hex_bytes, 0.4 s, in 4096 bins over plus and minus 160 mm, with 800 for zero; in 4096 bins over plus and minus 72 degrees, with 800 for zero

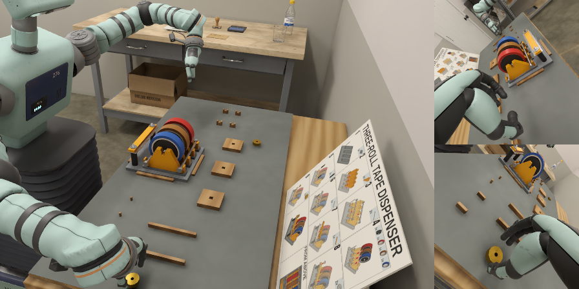R -140 578 417, 0 100 0, 25 0 97, 41, tips 13 13 105, 20 66 105, 6 66 105. L -71 447 1092, 0 100 0, -7 0 100, 15, tips 14 -20 91, 14 -58 91, 5 -37 62. Base. Camera 621, 3 54 84, 100 -5 0

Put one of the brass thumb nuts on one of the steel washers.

7F68008BF8008008007E8800800800800800800800800800800800800800800800D01800800800800800800800800800800800800
